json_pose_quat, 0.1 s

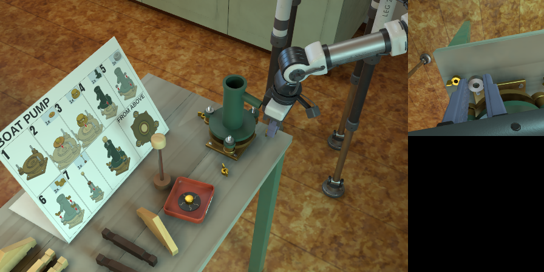R 640 -82 833, -1 -11 -99, 98 -21 1, 21. Camera 1557 1 1787, -65 -19 -74, -29 96 0
{"arm": {"position": [0.640, -0.082, 0.833], "rotation": [0.039, 0.778, 0.625, -0.040], "gripper": 0.021}}

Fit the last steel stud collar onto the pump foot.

{"arm": {"position": [0.637, -0.082, 0.902], "rotation": [0.042, 0.824, 0.564, -0.038], "gripper": 0.000}}
